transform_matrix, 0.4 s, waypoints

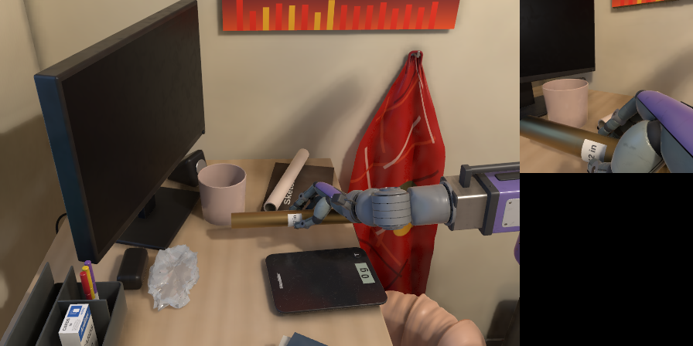R 185 674 80, 14 68 -72, 96 9 27, 29, tips 15 23 122, 21 67 123, 4 67 123, -13 62 119, -27 63 108. Camera -685 787 699, 86 -3 -51, -3 -100 0
matrix: -0.247 0.959 0.138 0.185 0.726 0.089 0.682 0.674 0.642 0.269 -0.718 0.080; gripper: 0.029; thumb: 0.015 0.023 0.122; index: 0.021 0.067 0.123; middle: 0.004 0.067 0.123; ring: -0.013 0.062 0.119; little: -0.027 0.063 0.108

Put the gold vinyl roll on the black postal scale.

matrix: -0.436 0.899 0.034 0.159 0.569 0.246 0.785 0.677 0.697 0.362 -0.619 0.105; gripper: 0.015; thumb: 0.016 0.042 0.117; index: 0.020 0.056 0.120; middle: 0.004 0.062 0.121; ring: -0.012 0.059 0.119
